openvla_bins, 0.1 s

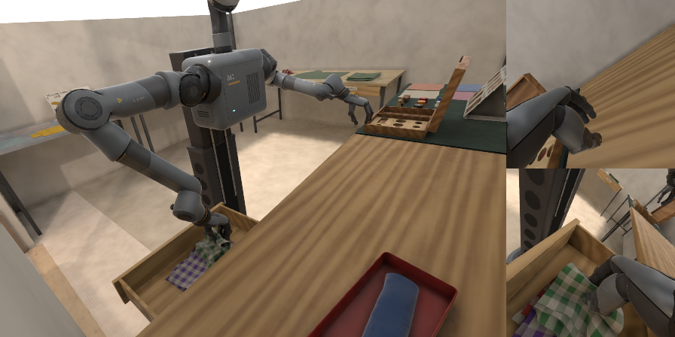R -129 253 905, 5 91 40, 68 -32 66, 2, tips 18 40 121, 25 59 124, 6 59 124, -13 55 121. L 506 -223 1180, 29 89 36, -84 6 53, 28, tips 17 -25 124, 26 -69 125, 6 -69 125, -15 -69 121. Base. Camera 1379, -11 -88 -47

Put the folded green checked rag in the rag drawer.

130 128 131 132 129 125 0 128 128 128 128 128 128 128 128 128 128 128 128 128 128 128 128 128 128 74 128 128 128 128 128 128 128 128 128 128 128 128 128 128 128
